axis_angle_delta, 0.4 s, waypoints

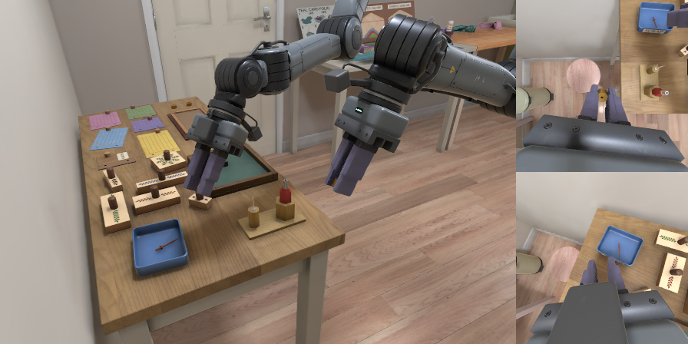R 737 -52 129, 60 17 -78, 29 -96 1, 22. L 605 154 179, 45 -7 -89, -38 -92 -11, 17. Base. Camera 976 437 463, -52 -69 -50, -79 62 -3

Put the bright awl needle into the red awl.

right position: -8.0 3.0 -1.9; rotation: -0.18 0.80 0.58 8.7
left position: 0.0 0.0 0.0; rotation: -0.35 -0.94 0.01 0.2; gripper: 0.0
base: 0.0 0.0 0.0
